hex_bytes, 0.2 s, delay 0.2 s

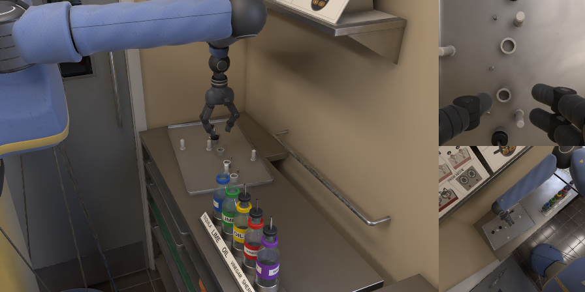R -2 776 1473, 0 100 -1, -96 0 -29, 42, tips 0 -33 176, 15 31 178, -15 32 178. Base. Camera 919, 0 50 86, 100 0 0

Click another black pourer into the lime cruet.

5F17B38A07FC7FC819B8A800800800800800800800800800800800800
